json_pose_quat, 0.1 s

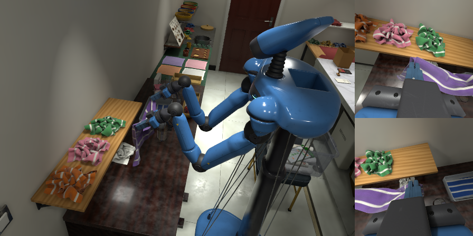R 633 -175 412, 80 0 -61, 0 -100 0, 2. L 634 122 411, 80 -1 -61, -1 -100 0, 2. Base. Camera 319 1186 1247, 9 -82 -57, -98 -17 7
{"right": {"position": [0.633, -0.175, 0.412], "rotation": [0.001, 0.896, -0.001, 0.444], "gripper": 0.002}, "left": {"position": [0.634, 0.122, 0.411], "rotation": [0.002, 0.896, -0.003, 0.444], "gripper": 0.002}, "base": [0.000, 0.000, 0.000]}

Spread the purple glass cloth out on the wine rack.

{"right": {"position": [0.646, -0.176, 0.401], "rotation": [0.002, 0.911, 0.000, 0.412], "gripper": 0.001}, "left": {"position": [0.646, 0.125, 0.400], "rotation": [0.000, 0.911, 0.001, 0.412], "gripper": 0.000}}
